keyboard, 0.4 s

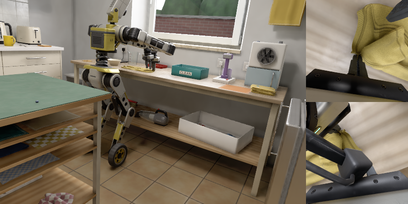R -17 290 2141, 14 98 17, 69 3 -73, 37. L 33 321 2253, 9 98 15, -93 3 37, 3. Base. Camera 1121, 2 28 96, 100 -8 0

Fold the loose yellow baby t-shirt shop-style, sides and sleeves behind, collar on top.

R> d1 f16 w4 e2 j2 L> x3
